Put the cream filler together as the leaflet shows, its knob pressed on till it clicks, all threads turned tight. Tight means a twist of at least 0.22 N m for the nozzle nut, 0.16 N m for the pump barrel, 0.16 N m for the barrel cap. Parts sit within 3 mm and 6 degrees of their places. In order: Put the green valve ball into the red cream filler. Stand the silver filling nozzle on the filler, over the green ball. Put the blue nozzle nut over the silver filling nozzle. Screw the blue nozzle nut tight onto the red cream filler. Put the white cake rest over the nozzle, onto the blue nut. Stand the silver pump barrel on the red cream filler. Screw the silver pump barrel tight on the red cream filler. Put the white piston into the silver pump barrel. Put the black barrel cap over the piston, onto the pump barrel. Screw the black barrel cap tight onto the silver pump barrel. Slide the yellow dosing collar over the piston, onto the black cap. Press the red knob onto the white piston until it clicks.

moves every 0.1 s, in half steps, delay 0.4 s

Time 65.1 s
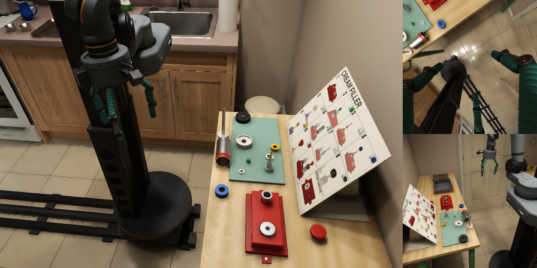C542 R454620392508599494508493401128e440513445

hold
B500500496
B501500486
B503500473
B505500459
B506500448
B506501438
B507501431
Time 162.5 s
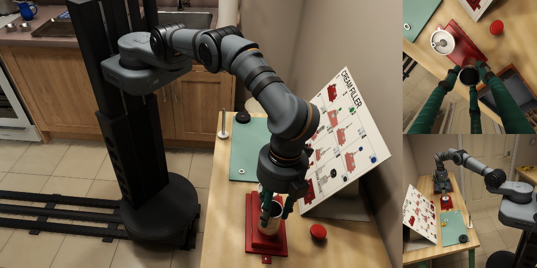C542 R542660355500600500597500478050e512575404

R499500498500608500500
R499500498500608500500
R499500498500608500500
R497500500500608500500
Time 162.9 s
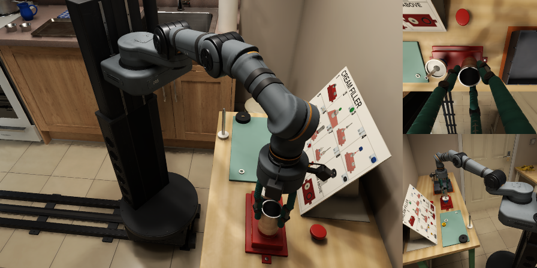C542 R542660355500600500550500414050e513579406

R497500500500608500500
R497500500500606500500e501526504
R497500500500590500500
R499500498500570500500
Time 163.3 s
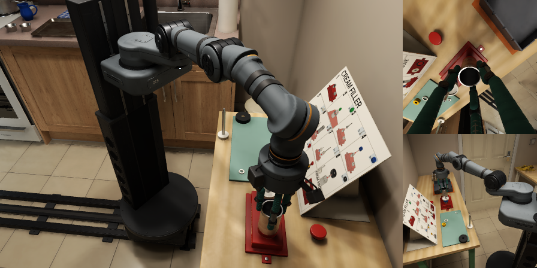C542 R542660355500600500472500404050e514583406

R499500498500538500500
hold
hold
R497500500500500500510
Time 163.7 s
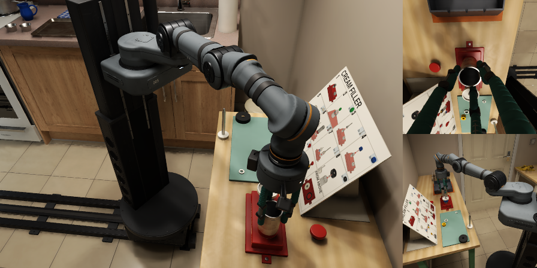C542 R542660355499600500414500449050e514588406

hold
R500500500
hold
R503500500500496500500
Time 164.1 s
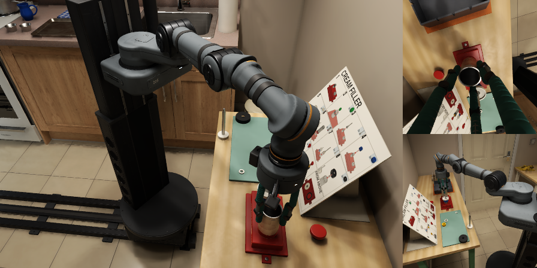C542 R542660355499600500406499465050e514589406

R501500502500478500500
R500500500500454500500
R500500500500426500500
R500500500500406500500
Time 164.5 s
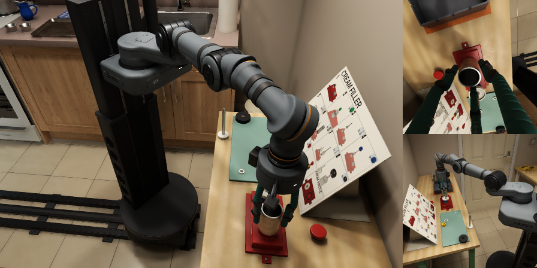C542 R542660355499600500406499465060e514588406

R501500502500398500500
R500500500500398500500
R500500500500396500500e497484500
R502500499500396500500
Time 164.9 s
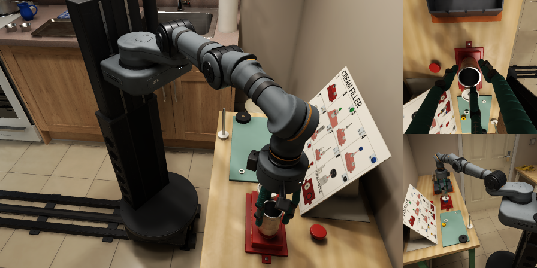C542 R542660354499600500423499437060e514586406

R502500499500396500500
R500500500500396500500
R500500500500396500500
R502498499500396500500
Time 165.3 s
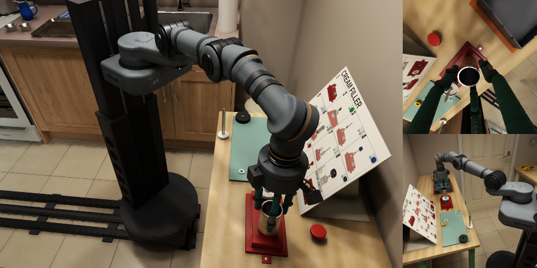C542 R542660355499600500489500401060e514582406

R500500500500398500500e496488498
R500500500500396500500
R500500500500398500500
R500500500500398500500
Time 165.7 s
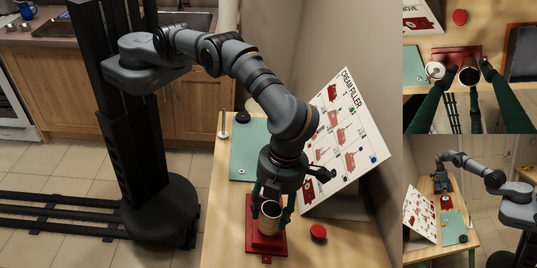C542 R542660355500600500562500422060e513578405

R499500498500396500500
R500500500500400500500
R500500500500418500500
R500500500500440500483
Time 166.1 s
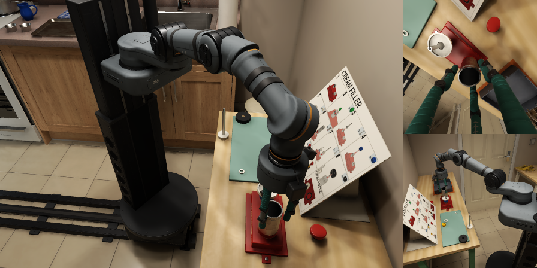C542 R542660355500600500599500487060e512575404

R500500500500468500500
hold
R500500500500498500500
hold
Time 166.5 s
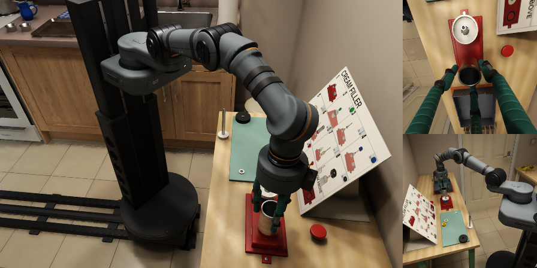C542 R542660355500600500583500555060e511573403

hold
R500500497500506500500
R500500497500528500500
R500500497500554500500
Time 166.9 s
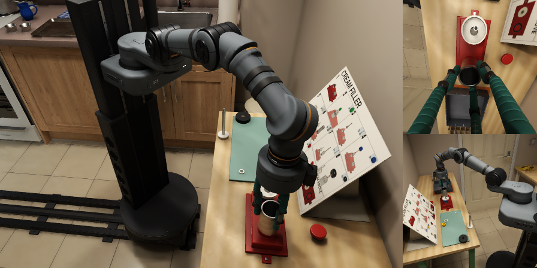C542 R542660355500600500574500567051e510572403

R500500497500578500500
R500500497500594500500
R500500497502602499500e505516506
R500500497502602499500
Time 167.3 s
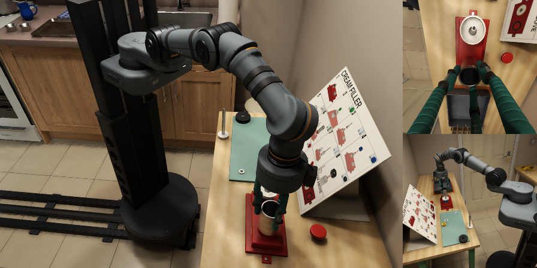C542 R542660355500600500579500561050e511573403

R500500497499604498500
R500500497499604498500
R500500497500602500500
R500500497500600500500
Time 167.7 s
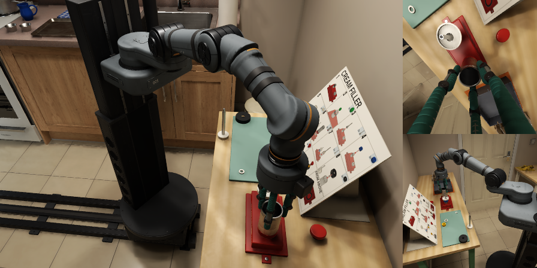C542 R542660355500600500600500501050e512575404

R499500498499602498500
R499500498499602498500e504522509
R499500498500602500500
R499500498500600500500
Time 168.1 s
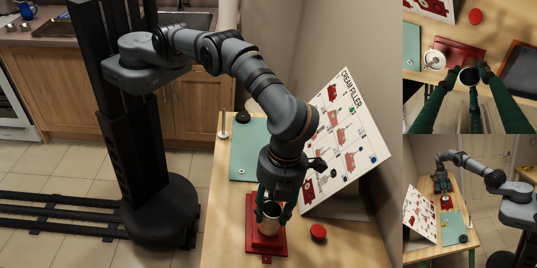C542 R542660355500600500573500431050e513578405

R499500498500600500500
R500500500500600500500
R500500500499602498500
R500500500499600498500
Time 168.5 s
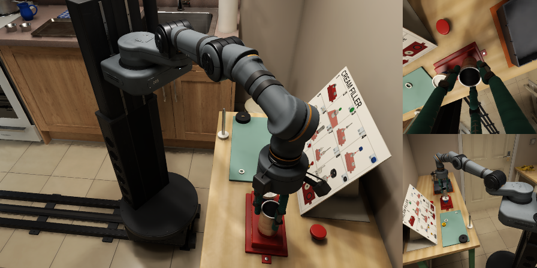C542 R542661355500600500505500400050e514582406

R500500500500586500500
R500500500500566500500
R500498500499538498500
hold
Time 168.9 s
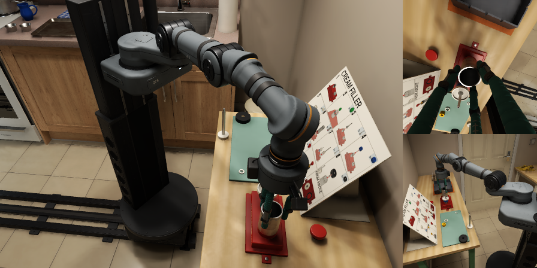C542 R542661355499600500435500424050e514586406

hold
hold
hold
R500498500500500500510
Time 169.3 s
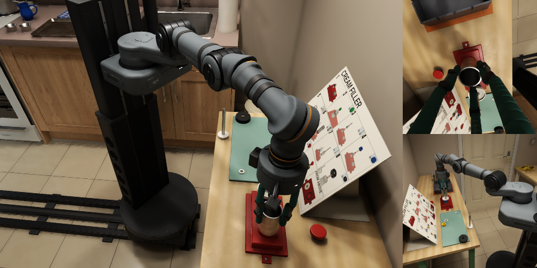C542 R542661355499600500407500464050e514588406

hold
hold
hold
R502502499500496500500
R500502500500478500500
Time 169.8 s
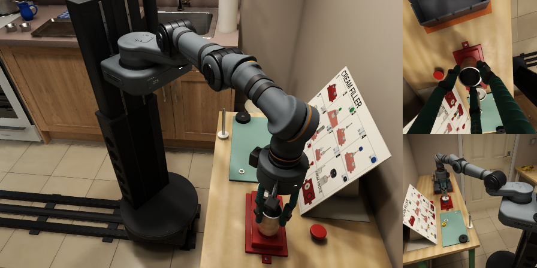C542 R542661355499600500406499465051e514588406

R500500500500454500500
R500498500500426500500e498492504
R500500500500406500500
R500502500500398500500
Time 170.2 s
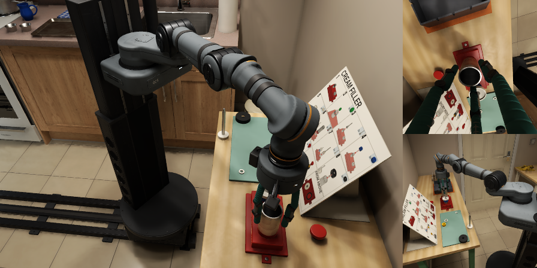C542 R542661355499600500407499464060e514588406

R500500497500396500500
R499500498500396500500
R500498500500396500500
R500500500500396500500
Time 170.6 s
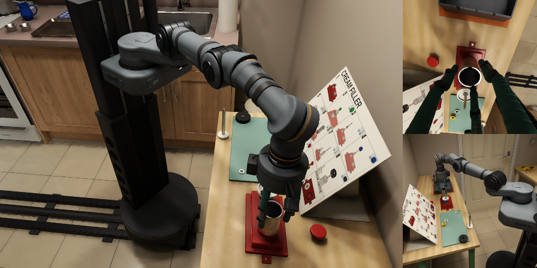C542 R542661355499600500436500423060e514586406

R501500502499398498500
R500500500500398500500
R500498500500396500500e497492500
R499500498500396500500
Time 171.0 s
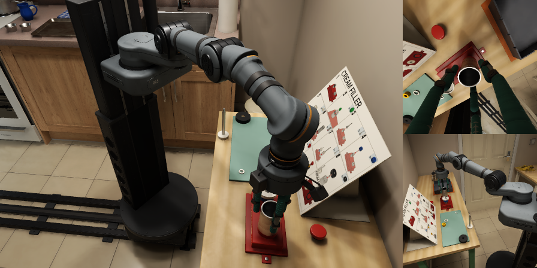C542 R542661354499600500509500400060e513581406

R500500500500398500500
R501500502500396500500
R500500500500396500500
R500500500500396500500
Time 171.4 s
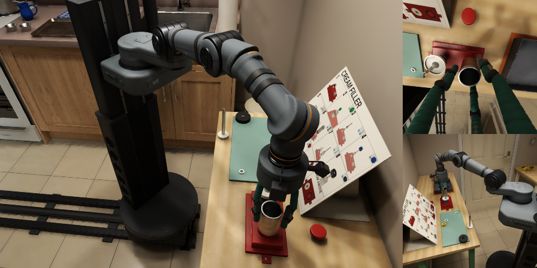C542 R542661355500600500576500435060e513578405

R502500499500400500500
R500500500500418500500
R500500500500440500482
R500500500500468500500
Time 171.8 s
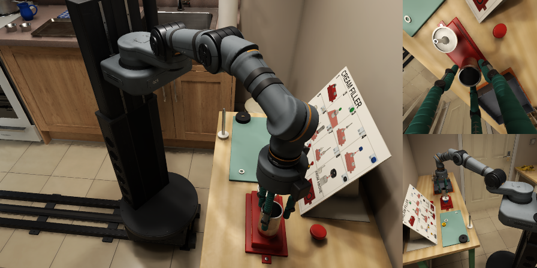C542 R542661355500600500600500507060e512575404

R500500500
hold
hold
hold
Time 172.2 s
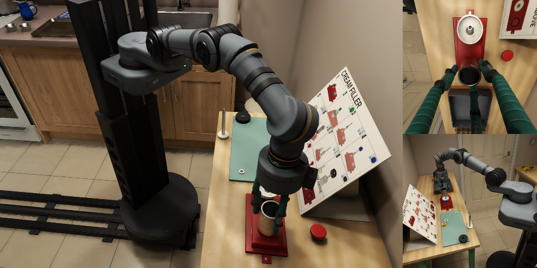C542 R542661355500600500577500563060e511573403

hold
hold
R500500497500504500500
R500500497500526500500
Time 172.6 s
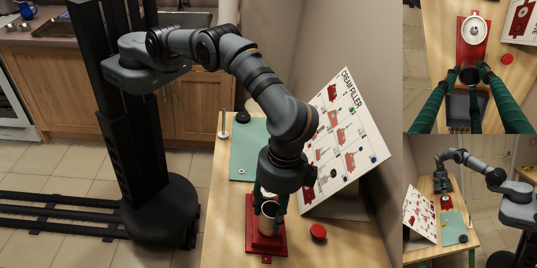C542 R542661355500600500574500567050e511573403

R500500497499554498500
R502500499499578498500
R500500497500592500500
R500500497500598500500
